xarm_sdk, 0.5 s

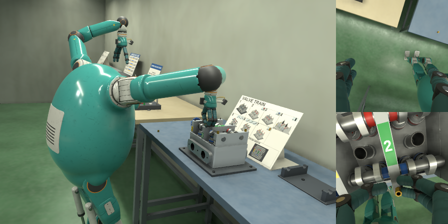R 381 -327 1032, 0 0 -100, -40 -91 0, 17, tips 0 -16 129, 12 15 131, -12 21 132. L 337 429 1256, 0 0 -100, 0 -100 0, 126, tips 0 75 145, 12 -74 147, -12 -74 147. Base. Camera -558 -1203 1400, 61 76 -24, 79 -61 7
right.set_servo_cartesian([381.0, -327.5, 1032.0, 179.8, -0.1, -23.8])
right.set_gripper_position(112)
right.move_thumb(0.0, -15.8, 129.4)
right.move_index(11.5, 15.1, 130.7)
right.move_middle(-11.5, 20.6, 132.2)
left.set_servo_cartesian([336.8, 428.9, 1255.9, 179.9, -0.2, 0.0])
left.set_gripper_position(850)
left.move_thumb(0.0, 75.1, 145.5)
left.move_index(11.5, -74.0, 146.5)
left.move_middle(-11.5, -74.0, 146.5)
base.move(0.0, 0.0, 0.0)

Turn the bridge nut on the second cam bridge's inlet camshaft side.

right.set_servo_cartesian([354.7, -331.1, 1032.6, 180.0, -0.2, -23.8])
right.set_gripper_position(87)
right.move_thumb(0.0, -15.7, 129.7)
right.move_index(11.5, 15.0, 130.8)
right.move_middle(-11.5, 12.6, 129.5)
left.set_servo_cartesian([337.1, 429.5, 1255.4, 179.9, -0.2, 0.0])
base.move(0.4, 0.1, 0.1)
